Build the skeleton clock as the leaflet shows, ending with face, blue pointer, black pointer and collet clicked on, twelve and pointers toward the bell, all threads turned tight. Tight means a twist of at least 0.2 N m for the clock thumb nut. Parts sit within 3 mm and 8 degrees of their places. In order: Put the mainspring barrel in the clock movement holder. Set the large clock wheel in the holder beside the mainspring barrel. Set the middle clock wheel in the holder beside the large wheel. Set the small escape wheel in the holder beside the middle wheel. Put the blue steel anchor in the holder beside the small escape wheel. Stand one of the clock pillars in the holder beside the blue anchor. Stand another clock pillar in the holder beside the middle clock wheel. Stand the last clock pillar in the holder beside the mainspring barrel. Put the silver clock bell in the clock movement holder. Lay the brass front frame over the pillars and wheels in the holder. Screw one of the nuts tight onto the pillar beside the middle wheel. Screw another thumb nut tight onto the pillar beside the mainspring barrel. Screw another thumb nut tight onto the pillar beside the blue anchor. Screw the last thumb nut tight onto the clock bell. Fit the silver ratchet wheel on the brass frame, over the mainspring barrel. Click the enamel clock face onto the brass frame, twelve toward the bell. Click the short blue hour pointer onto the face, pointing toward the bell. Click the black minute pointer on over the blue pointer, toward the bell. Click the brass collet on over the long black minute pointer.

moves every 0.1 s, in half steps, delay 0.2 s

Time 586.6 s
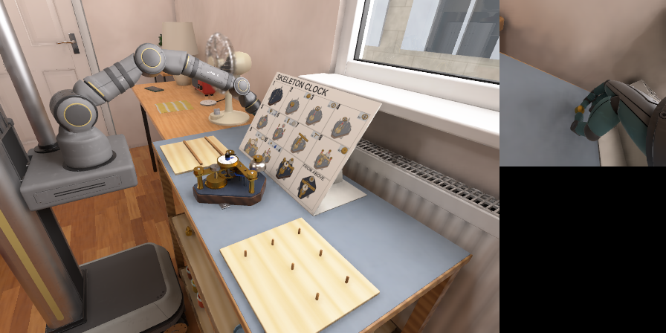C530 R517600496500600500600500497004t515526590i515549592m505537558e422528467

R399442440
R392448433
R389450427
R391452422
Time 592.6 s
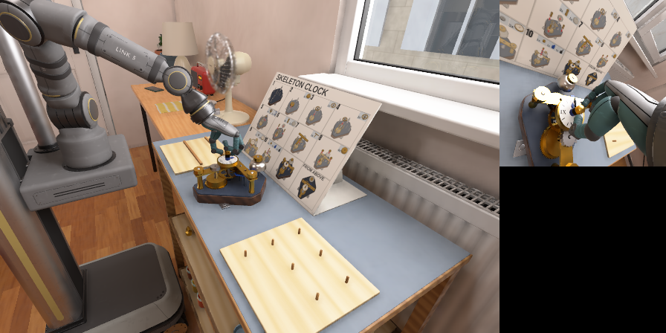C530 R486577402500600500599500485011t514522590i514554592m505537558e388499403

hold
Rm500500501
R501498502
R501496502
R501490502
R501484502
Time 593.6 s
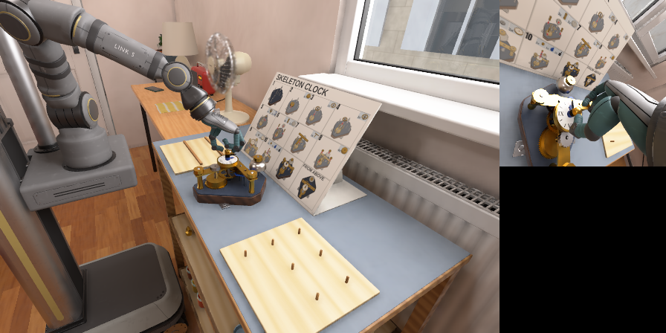C530 R487575402500600500599500485011t514523590i514556592m505537562e388499403

hold
hold
hold
Rt500502500i500497499
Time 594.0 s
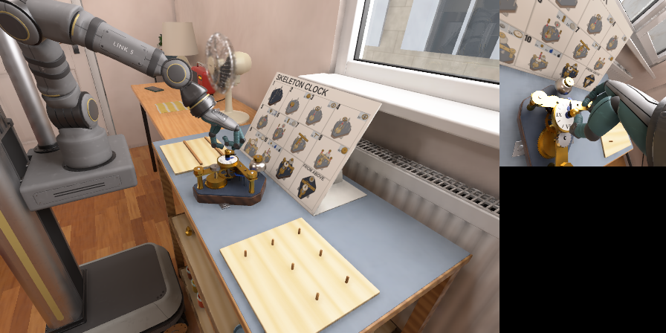C530 R487573402500600500599500485011t514523590i514556592m505537562e387498403

Rt501505501i501494500
hold
Rt500503500i500495500
Rt500502500i501495500
Ri501495500
Rt500502500i501495500
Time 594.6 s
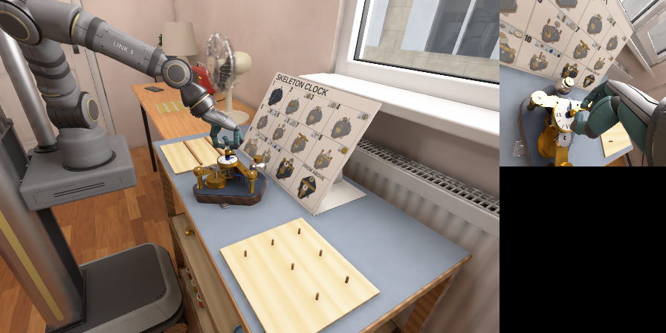C530 R487573402500600500599500485003t515528591i515550592m505537562e387498403

Rt500503499i501495499
Rt500504499i500496499
Rt500504500
Rt500504500
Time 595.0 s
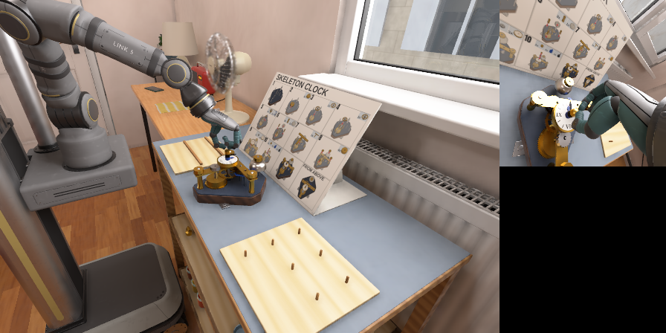C530 R487573402500600500599500485000t515530590i516544592m505537562e387498403

R502502499t500504500
R502506499t500504500
R500510500t500501499i500497499
R501514502t500502498m500500498
R501518502m500500497
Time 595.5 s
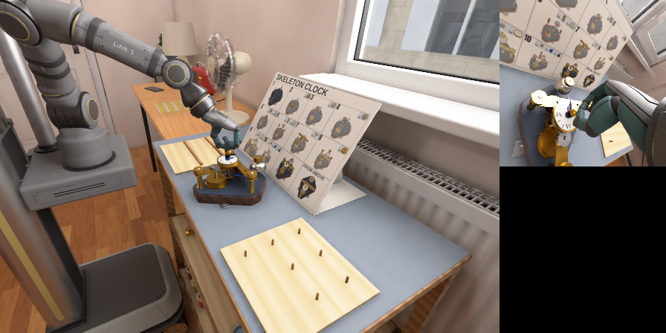C530 R487574402500600500599500485000t515534591i516543592m505537562e387499403

R500524500
R498528501m500500497
R498530501i500498500
R498530501
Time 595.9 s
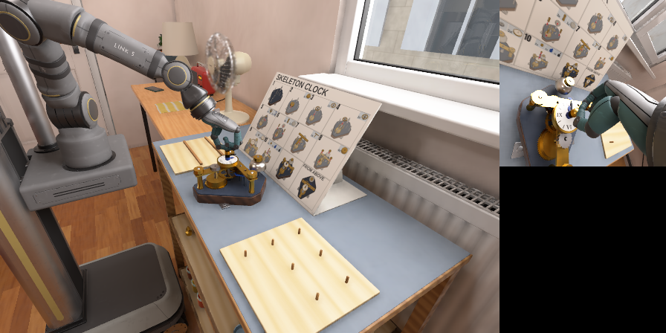C530 R487575402501600500599499485000t515533589i516542590m505537560e388499403

R498530501
hold
hold
R497518502
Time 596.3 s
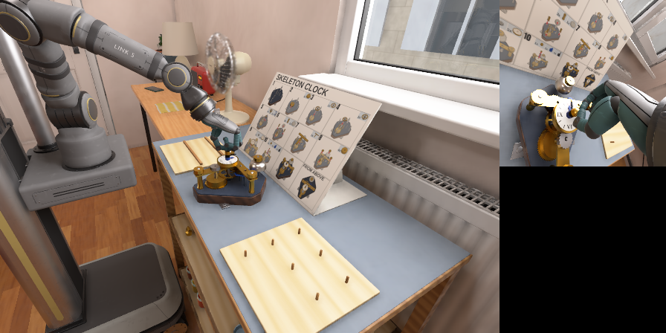C530 R487575402501600500599499485000t515533588i516542589m506537558e388499403

R497508502
R497498502
R497492502
R498492501
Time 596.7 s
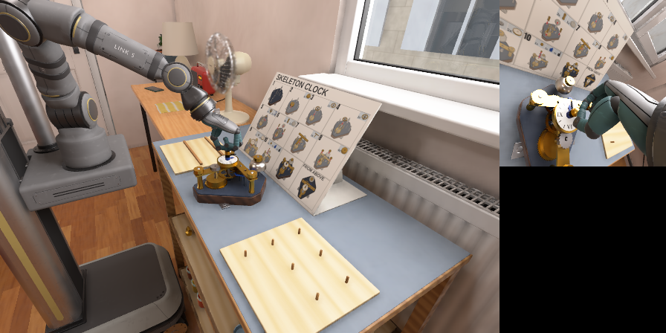C530 R487575402501600500599499485000t514533588i516542589m506537558e388499403

hold
R501496502
hold
hold
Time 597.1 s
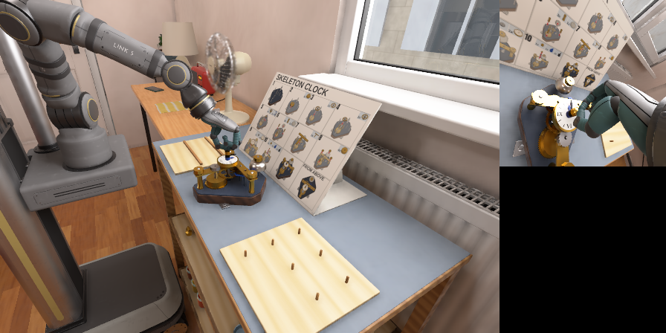C530 R486574402500600500599500485000t514533590i516542591m506537558e387499403

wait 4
Rt500501499i500499499
R502498499t500497500i499505500m500500502
Rt500492501i499511500m500500504
Rt500490501i498513501m500500504
hold
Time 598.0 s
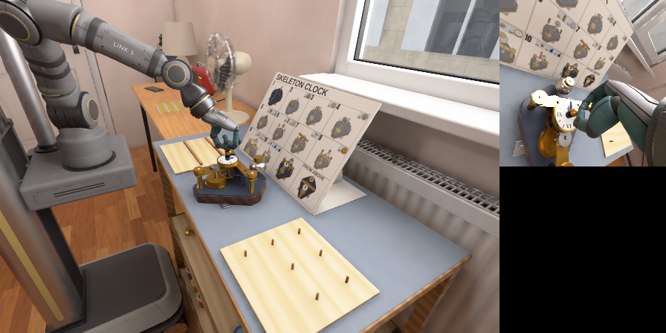C530 R487574402500600500599500485000t514533590i516543591m506537558e387498403

Rt500496500
Ri500501500
hold
hold
